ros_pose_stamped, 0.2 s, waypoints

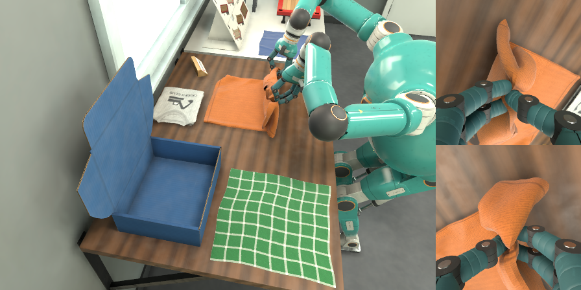R 499 -120 83, 24 0 -97, -89 40 -22, 0, tips 0 -7 143, 12 8 145, -12 8 144. L 475 120 126, 36 -1 -93, 86 40 33, 0, tips 0 5 142, 12 -5 144, -12 -6 144. Base. Camera 514 1051 825, 13 -68 -72, -98 -20 1
right_pose: {position: {x: 0.4991, y: -0.1196, z: 0.0830}, orientation: {x: -0.545, y: 0.830, z: -0.068, w: 0.101}}
right_gripper: {position: 0.0000}
right_thumb: {thumb_x: 0.0000, thumb_y: -0.0074, thumb_z: 0.1426}
right_index: {index_x: 0.0115, index_y: 0.0081, index_z: 0.1448}
right_middle: {middle_x: -0.0115, middle_y: 0.0083, middle_z: 0.1444}
left_pose: {position: {x: 0.4751, y: 0.1201, z: 0.1263}, orientation: {x: 0.540, y: 0.822, z: 0.098, w: 0.155}}
left_gripper: {position: 0.0000}
left_thumb: {thumb_x: 0.0000, thumb_y: 0.0053, thumb_z: 0.1422}
left_index: {index_x: 0.0115, index_y: -0.0048, index_z: 0.1438}
left_middle: {middle_x: -0.0115, middle_y: -0.0064, middle_z: 0.1443}
base: {forward: 0.0000, left: 0.0000, turn_left: 0.000}

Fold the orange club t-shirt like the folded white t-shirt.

right_pose: {position: {x: 0.4904, y: -0.1193, z: 0.0719}, orientation: {x: -0.546, y: 0.832, z: -0.056, w: 0.082}}
right_thumb: {thumb_x: 0.0000, thumb_y: 0.0177, thumb_z: 0.1265}
right_index: {index_x: 0.0115, index_y: -0.0124, index_z: 0.1338}
right_middle: {middle_x: -0.0115, middle_y: -0.0124, middle_z: 0.1335}
left_pose: {position: {x: 0.4621, y: 0.1206, z: 0.1121}, orientation: {x: 0.542, y: 0.826, z: 0.080, w: 0.131}}
left_thumb: {thumb_x: 0.0000, thumb_y: -0.0189, thumb_z: 0.1264}
left_index: {index_x: 0.0115, index_y: 0.0132, index_z: 0.1336}
left_middle: {middle_x: -0.0115, middle_y: 0.0145, middle_z: 0.1333}
base: {forward: 0.0001, left: 0.0002, turn_left: 0.000}
